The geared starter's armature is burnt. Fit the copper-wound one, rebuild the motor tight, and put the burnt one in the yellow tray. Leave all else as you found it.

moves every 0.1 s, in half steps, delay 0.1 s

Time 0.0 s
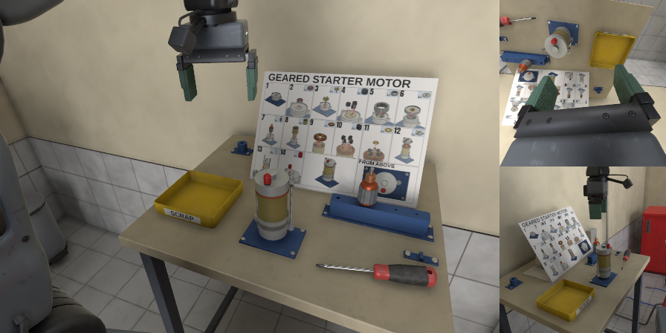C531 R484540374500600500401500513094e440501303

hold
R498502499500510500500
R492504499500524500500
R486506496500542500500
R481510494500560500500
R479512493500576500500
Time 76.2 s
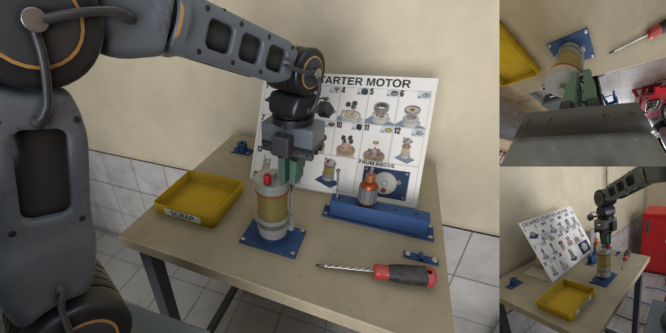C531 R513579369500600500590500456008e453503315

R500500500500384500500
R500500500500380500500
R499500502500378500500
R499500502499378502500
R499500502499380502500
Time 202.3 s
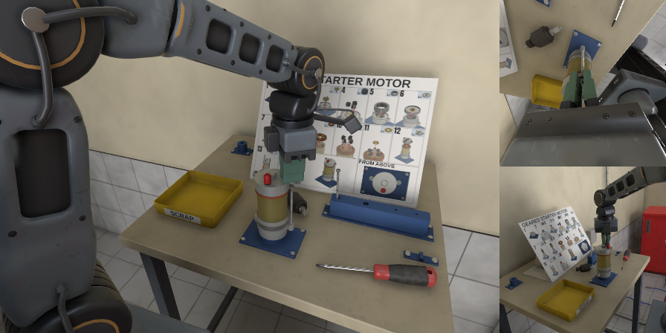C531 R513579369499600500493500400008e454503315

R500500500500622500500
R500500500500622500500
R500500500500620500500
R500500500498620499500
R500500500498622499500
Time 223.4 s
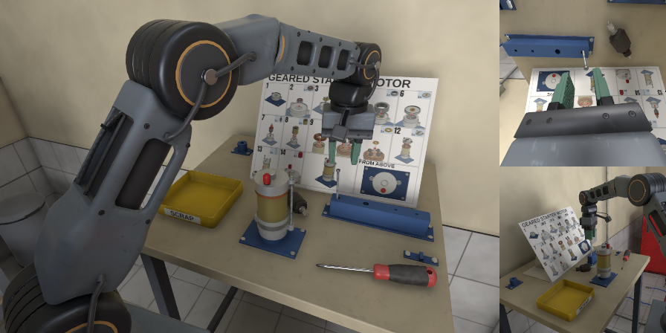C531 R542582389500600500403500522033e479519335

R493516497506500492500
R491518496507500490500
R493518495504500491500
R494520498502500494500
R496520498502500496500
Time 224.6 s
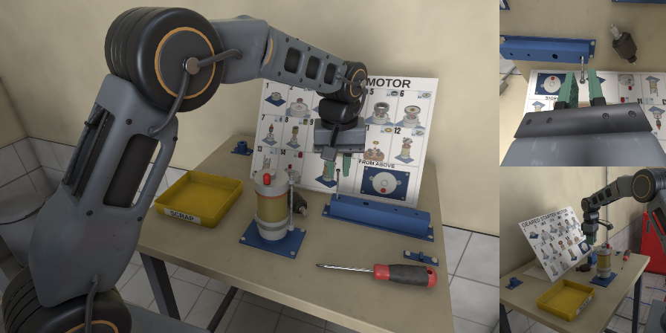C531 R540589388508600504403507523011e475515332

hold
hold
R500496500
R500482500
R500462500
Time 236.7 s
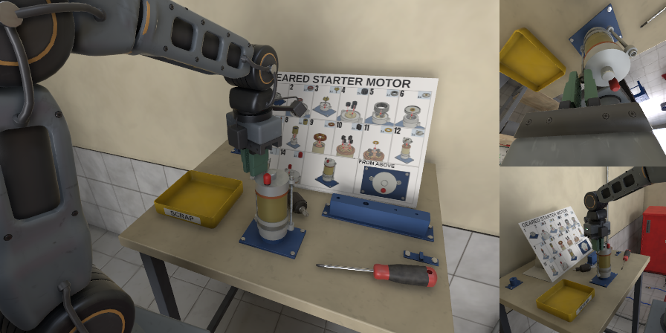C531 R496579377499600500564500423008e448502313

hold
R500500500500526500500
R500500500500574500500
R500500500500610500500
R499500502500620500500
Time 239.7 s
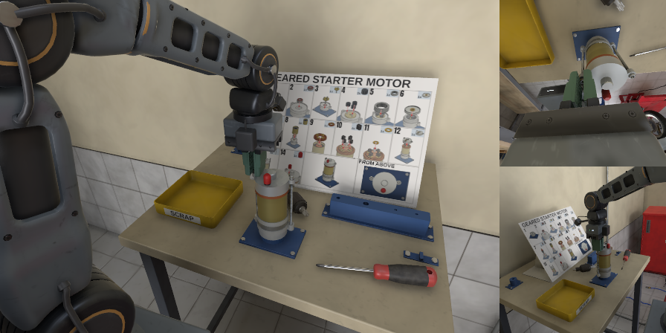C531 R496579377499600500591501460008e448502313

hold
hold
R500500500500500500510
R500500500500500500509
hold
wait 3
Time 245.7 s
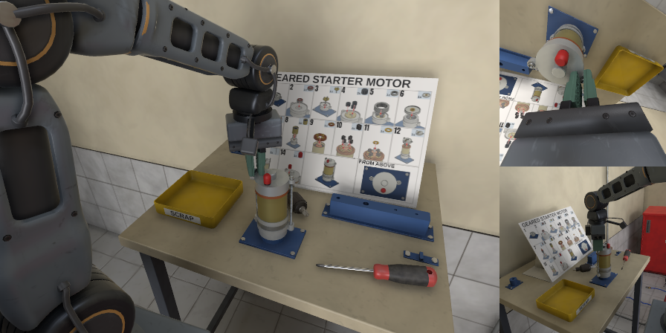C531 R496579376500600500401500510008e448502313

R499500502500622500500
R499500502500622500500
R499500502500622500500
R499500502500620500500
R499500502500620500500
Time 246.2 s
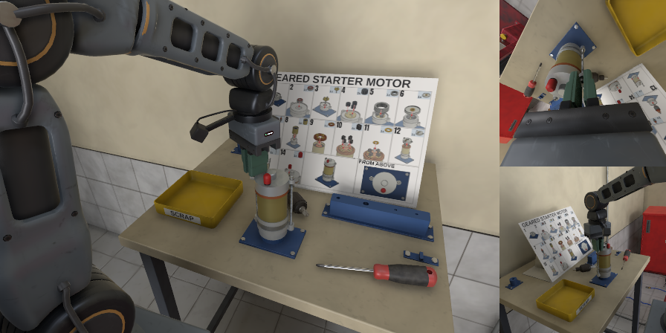C531 R496579376500600500467500594008e448502313

R499500502500620500500
R499500502500622500500
R499500502500622500500
R499500502500620500500
R499500502500620500500
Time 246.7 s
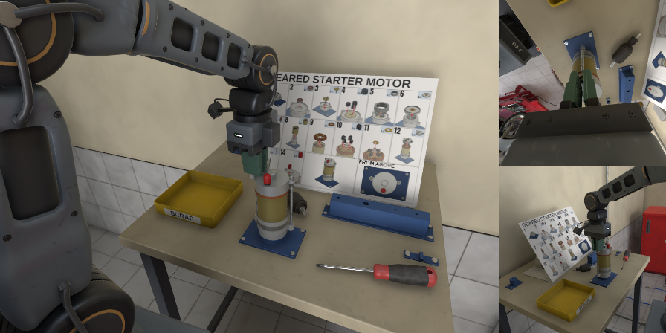C531 R496579376500600500570500571008e448502313

R499500502500622500500
R499500502500620500500
R499500502500620500500
R499500502500594500500
R499500502500546500500
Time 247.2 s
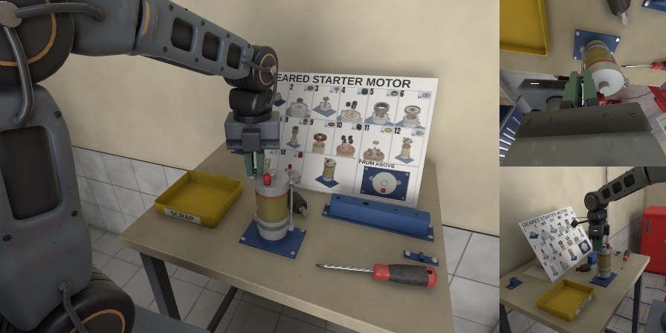C531 R496579376500600500595500470008e448502313

hold
hold
R499500502500500500510
hold
hold
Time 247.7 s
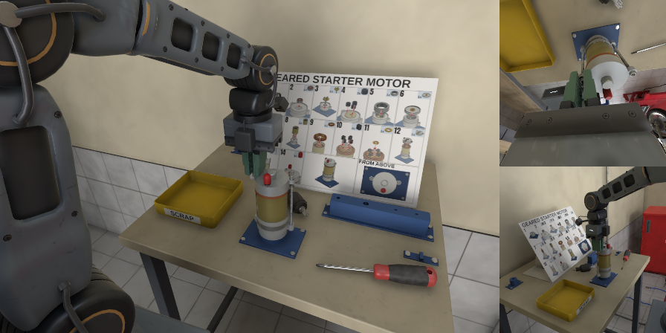C531 R496579376500600500591500459008e448502313

hold
R500500500500490500500
R501500498500450500500
R501500498500406500500
R500500500500384500500
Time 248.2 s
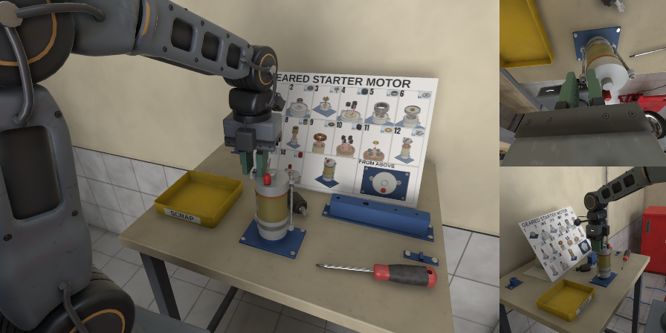C531 R496579377500600500598500482018e448502313

R500500500500378500500
R500498500500378500500
R500498500500380500500
R500500500500380500500
R500500500499380502500
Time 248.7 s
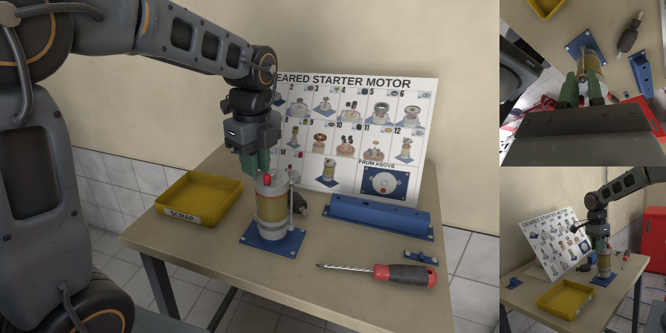C531 R496579377500600500559500581018e448502312

R500500500499378502500
R502500501500380500500
R500500500500380500500
R500500500500380500500
R500500500500380500500
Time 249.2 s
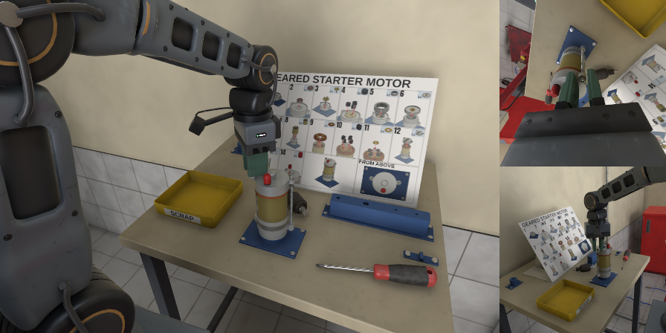C531 R496579377500600500453500588018e448502313

R500500500500378500500
R500500500500378500500
R500500500499378502500
R500500500499380502500
R500500500502380501500
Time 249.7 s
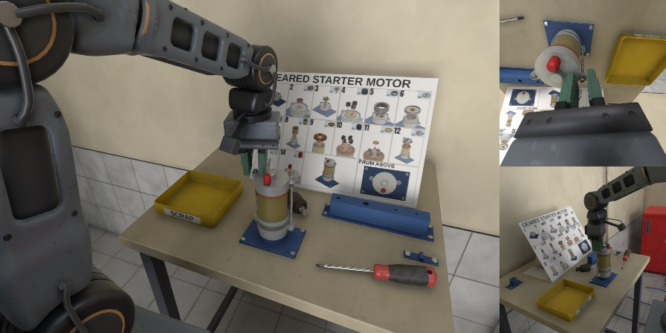C531 R496579377499600500400499495018e448502313

R500500500502380501500
R500500500500378500500
R500500500500378500500
R500500500500380500500
R500500500500380500500
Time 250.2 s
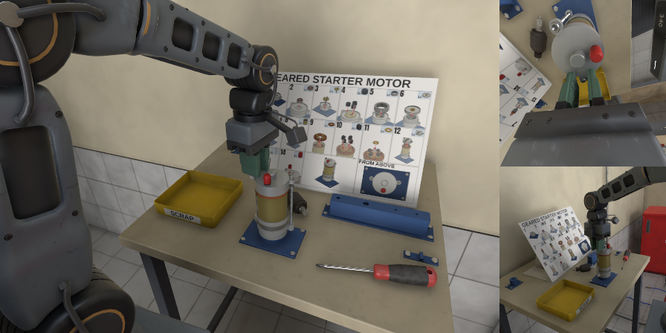C531 R496579377499600500461500408018e448502313

R500500500500378500500
R500500500502378501500
R500500500502388501500
R500500500500430500500
R500500500500474500500
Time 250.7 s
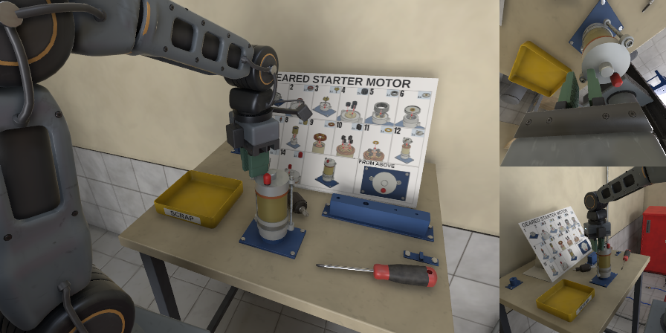C531 R496579377499600500560501420018e448502313

hold
hold
R500500500500500500482
hold
hold
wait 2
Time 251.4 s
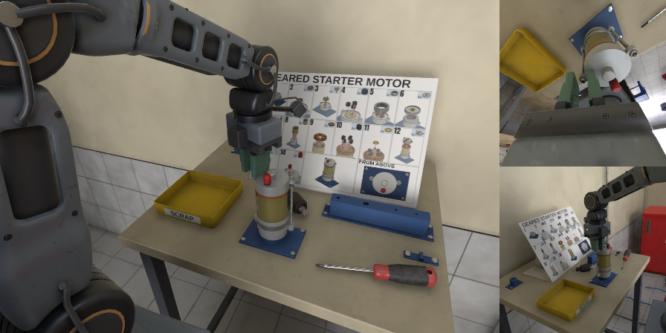C531 R496579377499600500564501423012e448502313

hold
R500498500500508500500
R500500500500550500500
R500500500500596500500
R499500502500616500500
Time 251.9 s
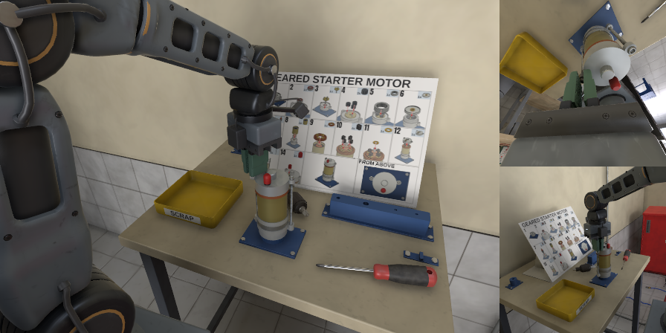C531 R496579376499600500543501410008e448502313

R499500502498620499500
R499500502498620499500
R499500502500620500500
R499500502500622500500
R499500502500622500500
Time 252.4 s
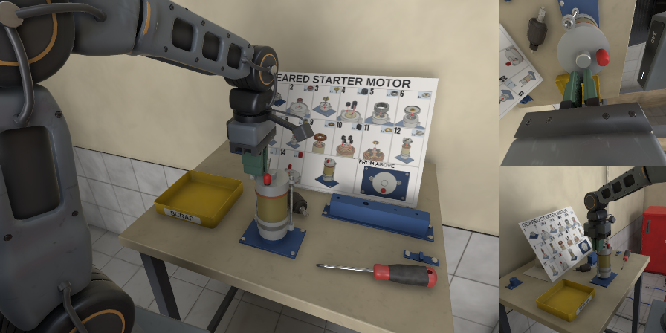C531 R496579376499600500438500421008e448502313

R499500502500620500500
R499500502500620500500
R499500502500622500500
R499498502500622500500
R499500502500622500500
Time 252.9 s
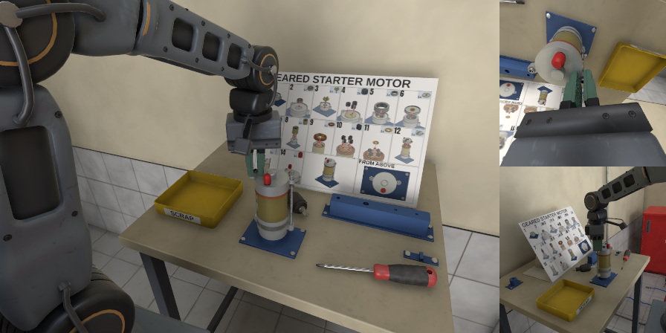C531 R496579376499600500402499522008e448502313

R499500502500622500500
R499500502498620499500
R499500502498620499500
R499500502500622500500
R499500502500622500500
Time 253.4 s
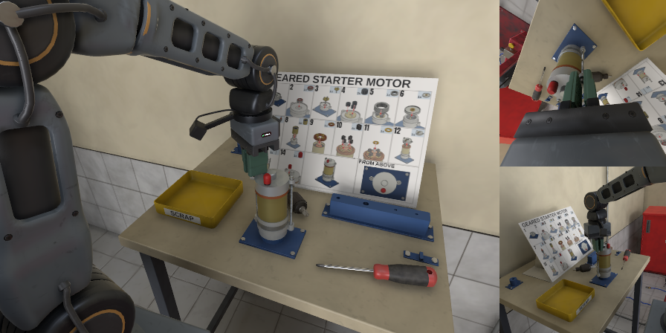C531 R496579376499600500477500597008e448502313

R499500502500620500500
R499500502500620500500
R499500502500620500500
R500498500500622500500
R500500500498622499500
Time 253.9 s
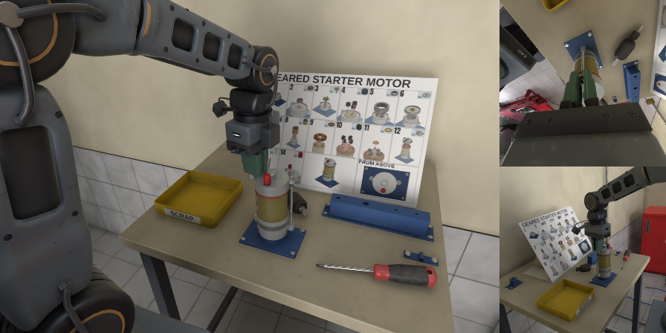C531 R496579376499600500578501563008e448502313

R500500500498620499500
R499498502500620500500
R499498502500614500500
R499498502500572500500
hold
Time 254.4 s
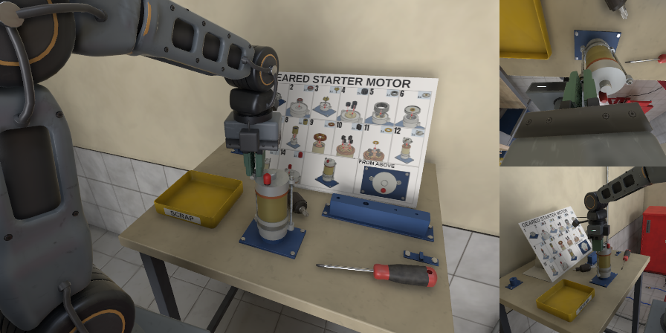C531 R496579376499600500593501463008e448502313

hold
hold
R500498500500500500510
R500498500500500500509
hold
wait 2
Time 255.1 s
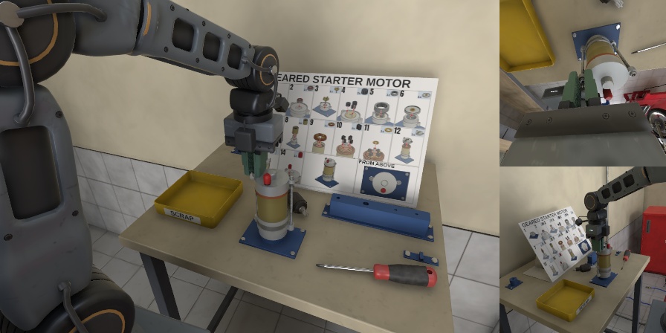C531 R496579377499600500591501459017e448502313

hold
R500502500500472500500
R500502500500426500500
R500500500500392500500
R500498500500380500500
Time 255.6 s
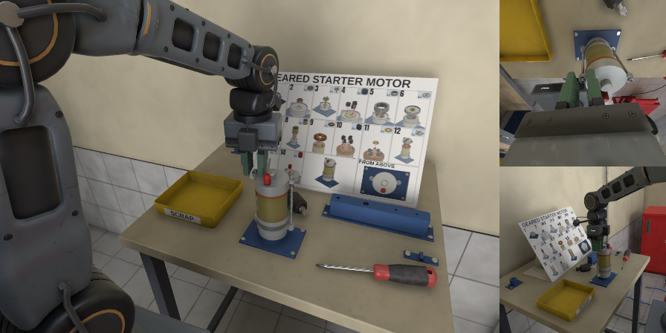C531 R496579377499600500600501493017e448502313

R500500500502378501500
R500500500502380501500
R500500500500380500500
R500500500500380500500
R500500500500380500500
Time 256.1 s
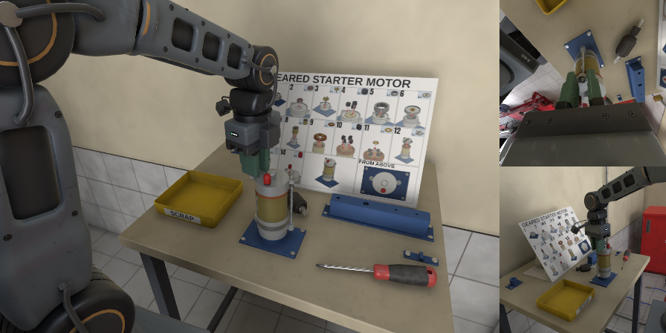C531 R496579377499600500549500587017e448502313

R500500500500378500500
R500500500500378500500
R500500500500380500500
R500500500500380500500
R500500500500378500500
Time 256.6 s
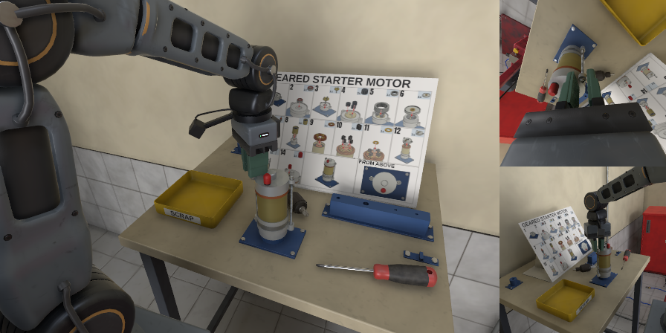C531 R496579377500600500444500583017e448502313

R500500500499378502500
R500498500499380502500
R502498501502380501500
R500500500502380501500
R500500500500378500500
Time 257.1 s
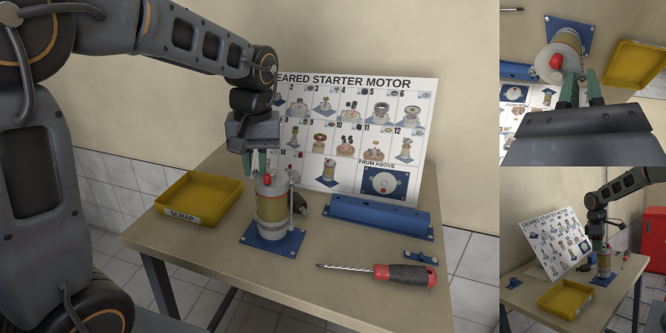C531 R496579377499600500401499485017e448502313

R500500500500378500500
R500500500500380500500
R500500500500380500500
R500500500500380500500
R500500500500378500500
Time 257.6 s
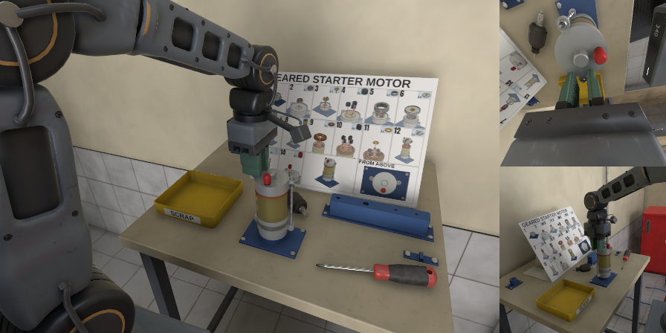C531 R496579377499600500471500404017e448502313

R500500500502378501500
R500500500502380501500
R500500500500406500500
R500500500500454500500
R500500500500488500500
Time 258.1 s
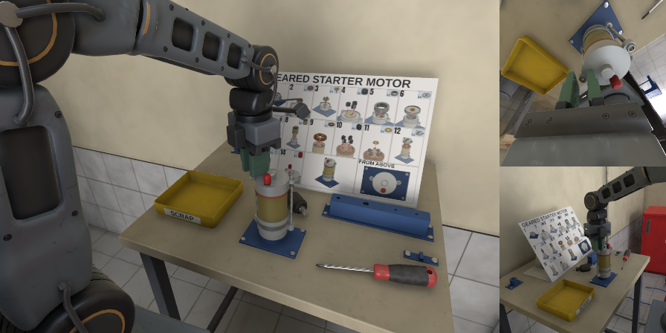C531 R496579377499600500563500422017e448502313

hold
hold
R500500500500500500483
hold
hold
hold
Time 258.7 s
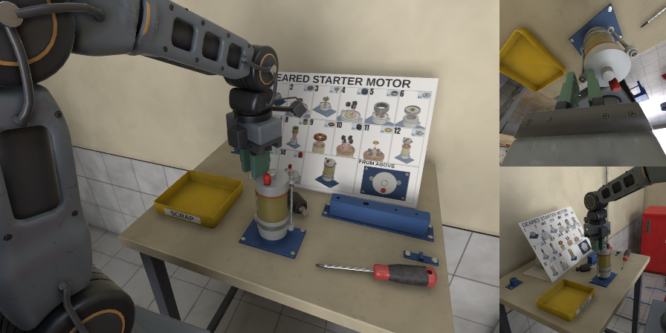C531 R496579376499600500564500423009e448502313

hold
hold
R499500502500528500500
R499500502500576500500
R499500502500608500500
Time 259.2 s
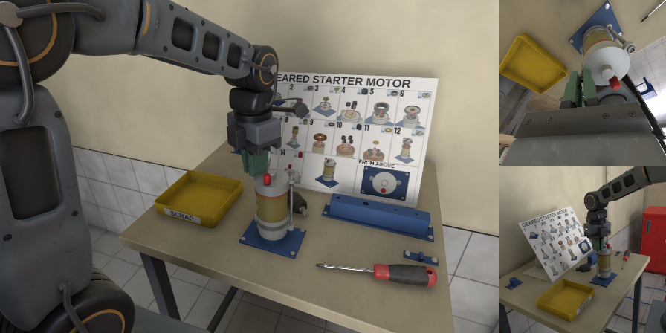C531 R496579376499600500543500410008e448502313

R499500502500618500500
R499500502500620500500
R499500502500622500500
R499500502500622500500
R499500502500622500500
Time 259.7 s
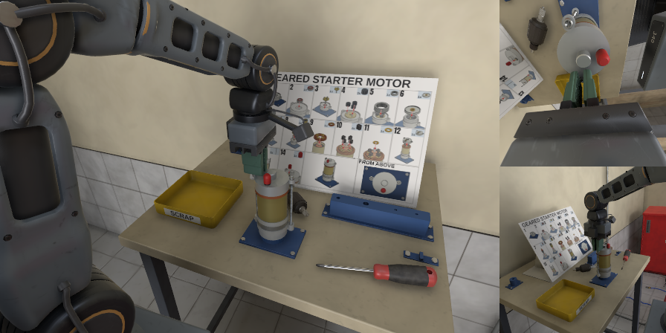C531 R496579376499600500439500421007e448502313

R499500502500622500500
R499500502500622500500
R499500502500622500500
R499500502500622500500
R499500502500622500500
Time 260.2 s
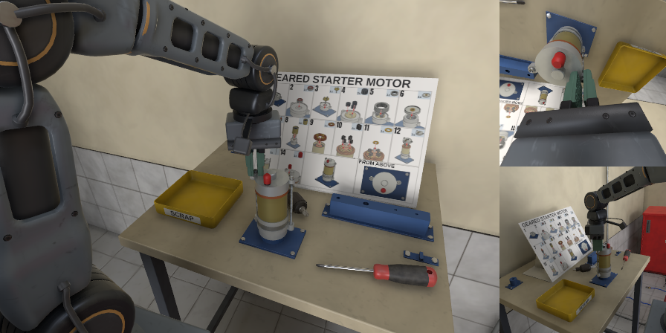C531 R496579376499600500402499521007e448502313

R499500502500622500500
R499500502500622500500
R499500502500622500500
R499500502500622500500
R499500502500622500500
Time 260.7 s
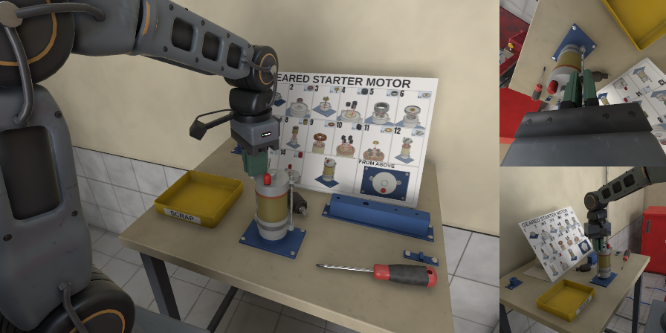C531 R496579376499600500477500597007e448502313

R499500502500622500500
R499500502500622500500
R499500502500622500500
R499500502500622500500
R499500502500622500500
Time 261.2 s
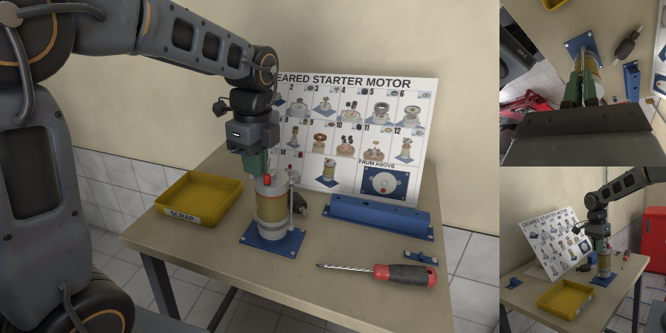C531 R496579376499600500578501563007e448502313

R499500502500622500500
R499500502500622500500
R499500502498622499500
R499500502498594499500
R499500502500546500500
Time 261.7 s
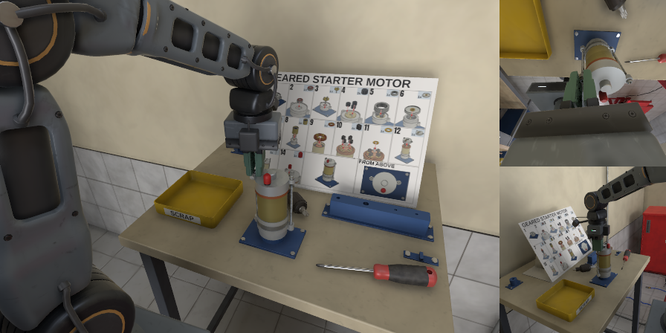C531 R496579376499600500593501464007e448502313

hold
R499500502500502500500
hold
hold
R499500502500500500510
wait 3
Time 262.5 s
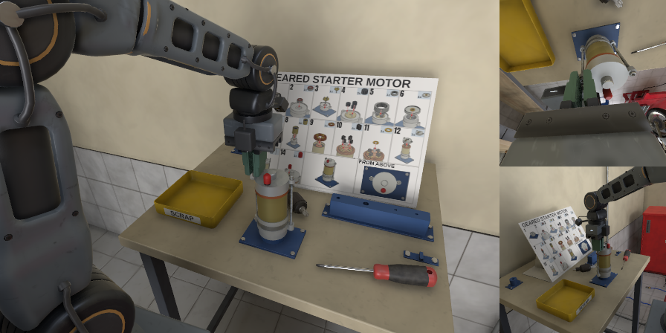C531 R496579376499600500591500459007e448502313

hold
R500502500
R501500498500474500500
R500500500502428501500
R500500500502396501500
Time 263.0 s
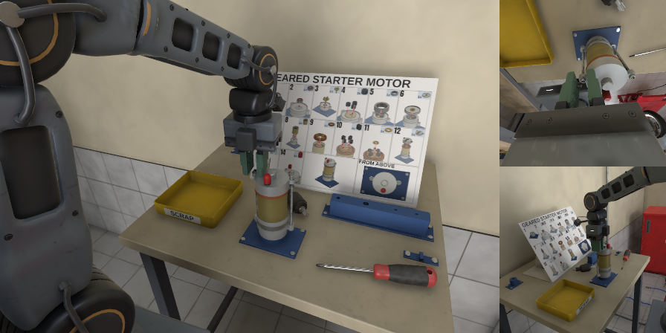C531 R496579377499600500598501482017e448502313

R500500500500384500500
R500500500500384500500
R500500500500384500500
R500500500500384500500
R500500500500382500500
